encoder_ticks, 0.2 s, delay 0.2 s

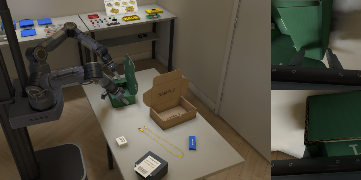R joints 20 65 32 103 -126 45 100, 575 -136 28, 57 -1 -82, 2 100 0, 9. L joints 34 67 55 96 -89 37 52, 586 91 87, 40 -39 -83, 18 92 -35, 53. Torso joints 562. Base. Camera 193 -1553 1085, 25 80 -55, 95 -31 -2
2277,2782,2410,3221,613,2563,3181,9,2440,2811,2668,3137,1036,2469,2642,53,562,0,0,2048

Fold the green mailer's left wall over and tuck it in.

2280,2792,2408,3219,599,2562,3189,0,2352,2815,2589,3196,738,2539,2965,53,562,0,0,2048
